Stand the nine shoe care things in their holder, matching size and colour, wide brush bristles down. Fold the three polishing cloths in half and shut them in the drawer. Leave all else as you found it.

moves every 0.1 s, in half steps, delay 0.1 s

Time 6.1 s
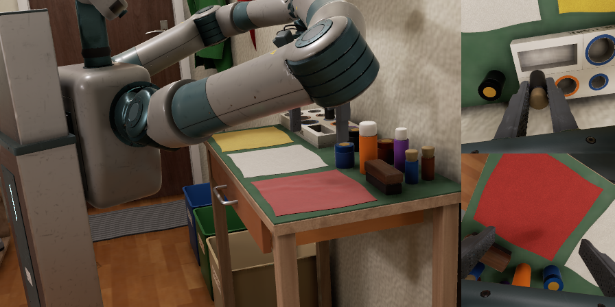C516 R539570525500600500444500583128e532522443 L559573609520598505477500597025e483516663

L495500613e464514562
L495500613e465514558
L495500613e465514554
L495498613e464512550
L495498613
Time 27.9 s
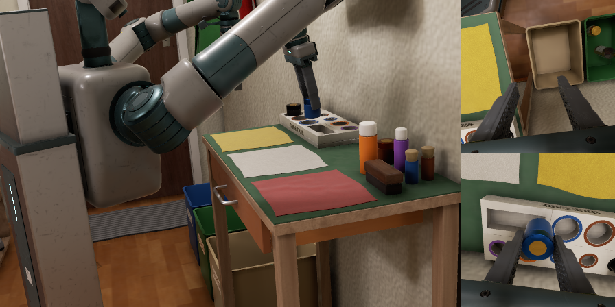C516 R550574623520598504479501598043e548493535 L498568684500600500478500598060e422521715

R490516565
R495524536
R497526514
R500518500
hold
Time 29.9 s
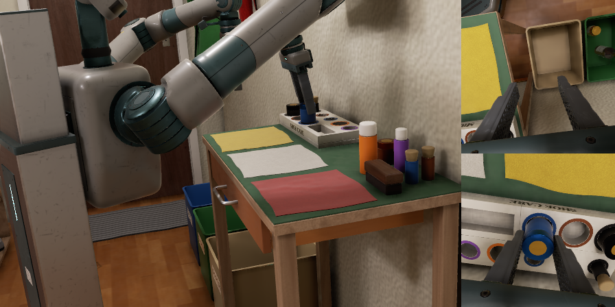C516 R549580634520598504479500598043e546497548 L498568684500600500478500598060e422521715

R500512498
R498512498
R498512498
R498512498
R498512498
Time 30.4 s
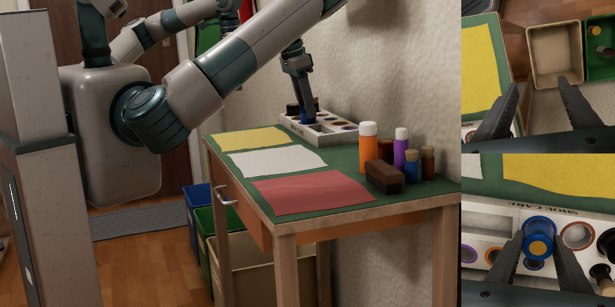C516 R549583634521598504478500598043e547499549 L498568684500600500478500598060e422521715

R498512498
R500512498
R500512498
R500508498
R498498498
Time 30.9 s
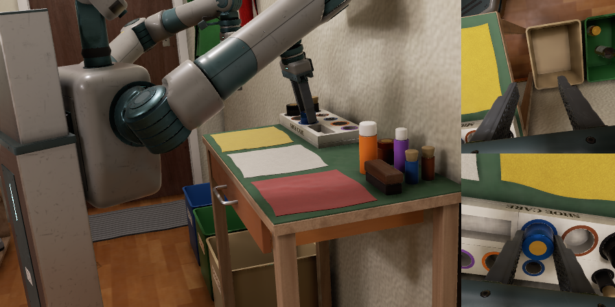C516 R549586634521598504479500598043e548500549 L498568684500600500478500598060e422521715

hold
hold
hold
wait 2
R500498498500500500515
hold
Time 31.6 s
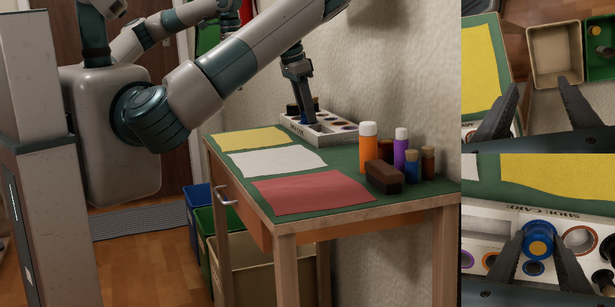C516 R549586634521598504479500598043e548500549 L498568684500600500478500598060e422521715

hold
hold
R498498498
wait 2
R498482498
R501464496
R505446487502498500500
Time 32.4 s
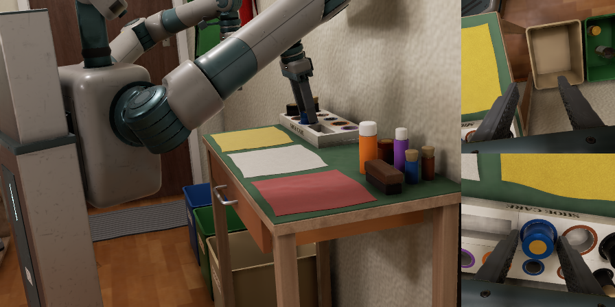C516 R549585634520598504478500598058e548500549 L498568684500600500478500598060e422521715

R509440473
R520456447
R531476422e516492426
R539494404e521498410
R541498400
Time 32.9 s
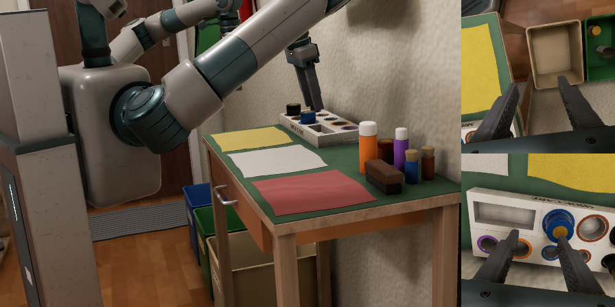C516 R553576624520598505478499597058e548496539 L498568684500600499478501598060e422521715

R542498398
R542500398
R539500400e514516405
R539498400e508514406
R539498400e504516405
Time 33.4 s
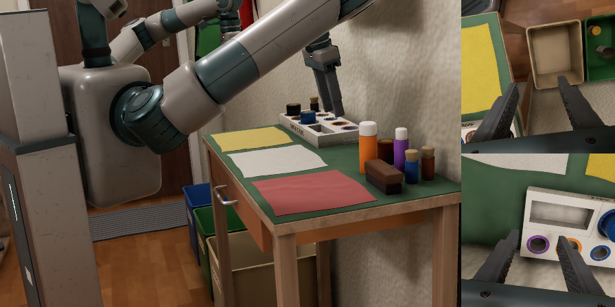C516 R562576601520598506477499597058e553498516 L498568684500600499478500598060e422521715

R539498400
R541500400
R541498400
R539500400e493532409
R539498400e488530412
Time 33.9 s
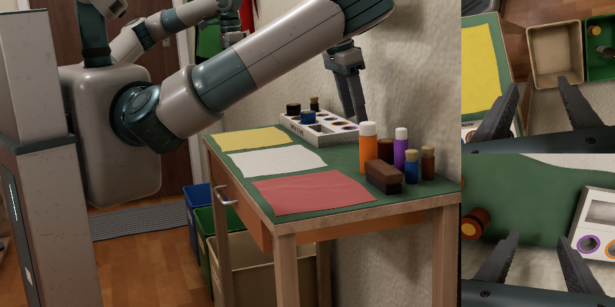C516 R571576578520598506477499597058e553503492 L499568684500600500478500598060e422521715

R539498400e485532416
R539500404e485536420
R534510415e486536434
R529518434
R518524459
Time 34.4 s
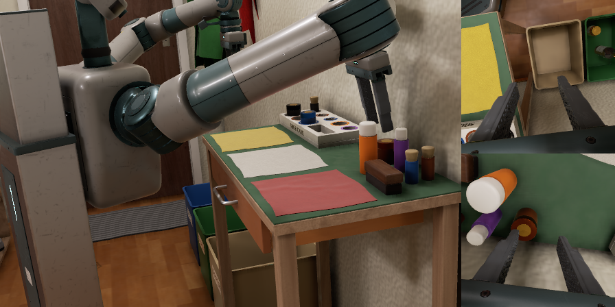C516 R580577557520598506477499597058e549511472 L499568684500600500478500598060e422521715

R510524478
R504516491
R501506496
hold
hold
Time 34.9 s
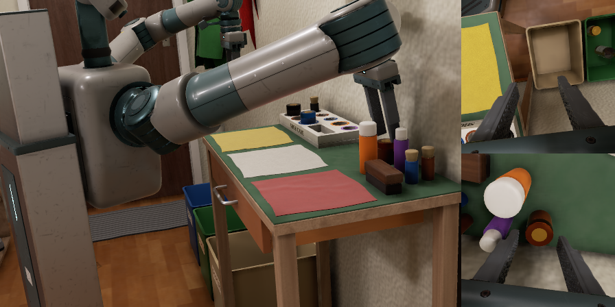C516 R582581553520598505478499597058e548516467 L499568684500600500478500598060e422522715

hold
hold
R498498502
R497498504
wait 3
R496498499498500500493
R494502499
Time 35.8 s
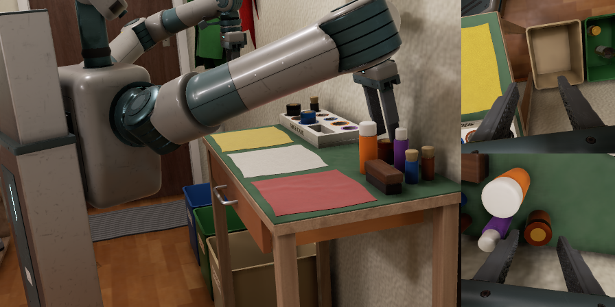C516 R582581553520598505478499597058e548516467 L499568684500600500478500598060e422522715

R494506499
R496512499
R498520500
R498528500
R498528500
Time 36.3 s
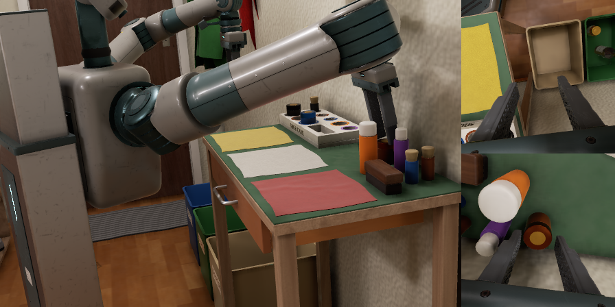C516 R582584553520598504478500597051e549516468 L499568684500600500478500598060e422522715

R498522500
R498514500
R498510500
hold
hold
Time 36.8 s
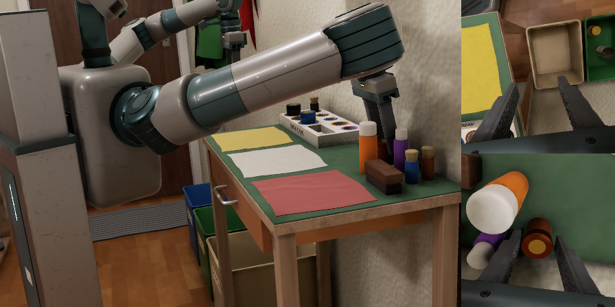C516 R582589553520598504478500597051e549518468 L499568684500600500478500598060e422522715

hold
R498498500500500500492
hold
R498498500500500500492
hold
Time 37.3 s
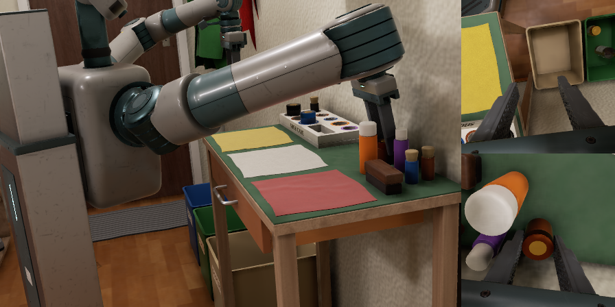C516 R582589553520598504478500597043e549519468 L499568684500600500478500598060e422522715

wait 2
R497480504
R495460507e497478507
R491436515e495464517
R485424524
R477434547
